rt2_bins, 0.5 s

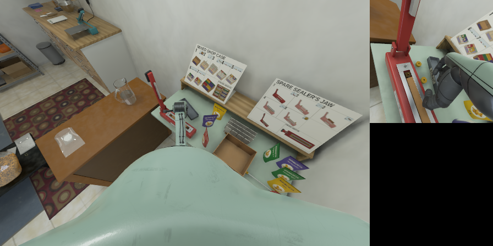R 667 -32 844, 0 0 -100, 98 -18 0, 32, tips 21 21 132, 21 91 133, 8 52 90, -13 48 80. Camera 97 -8 1644, 51 -6 -86, -12 -99 0

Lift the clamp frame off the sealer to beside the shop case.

0 102 131 127 128 128 57 184 128 128 128 128 128 128 128 128 128 128 128 128
